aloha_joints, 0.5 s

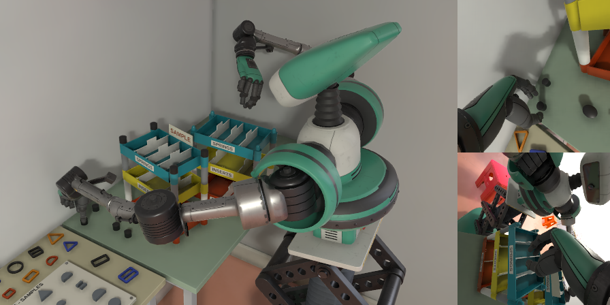R joints 108 68 -78 107 144 -99 -99, 369 -196 315, 13 29 -95, -83 55 5, 16, tips 15 31 124, 24 63 126, 6 62 126, -10 41 66, -22 39 60. L joints 83 35 -81 50 100 -49 -34, 691 228 39, 0 0 -100, -76 65 0, 38, tips 15 -20 124, 24 -73 125, 7 -74 125, -10 -40 66, -21 -40 59. Torso joints 221. Base. Camera -197 1023 978, 38 -75 -53, -88 -47 3
[1.440, 0.607, -1.416, 0.873, 1.751, -0.848, -0.600, 0.40, 0.015, -0.020, 0.124, 0.024, -0.073, 0.125, 0.007, -0.074, 0.125, -0.010, -0.040, 0.066, -0.021, -0.040, 0.059, 1.893, 1.184, -1.355, 1.869, 2.516, -1.736, -1.735, 0.17, 0.015, 0.031, 0.124, 0.024, 0.063, 0.126, 0.006, 0.062, 0.126, -0.010, 0.041, 0.066, -0.022, 0.039, 0.060, 0.221, 0.000, 0.000, 0.000]

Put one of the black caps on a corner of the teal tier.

[1.405, 0.592, -1.408, 0.853, 1.750, -0.821, -0.622, 0.25, 0.015, -0.028, 0.124, 0.024, -0.066, 0.125, 0.006, -0.067, 0.125, -0.010, -0.040, 0.066, -0.022, -0.040, 0.059, 1.893, 1.185, -1.355, 1.869, 2.516, -1.736, -1.735, 0.17, 0.015, 0.031, 0.124, 0.024, 0.063, 0.126, 0.006, 0.062, 0.126, -0.010, 0.041, 0.066, -0.021, 0.039, 0.060, 0.221, 0.000, 0.000, 0.000]
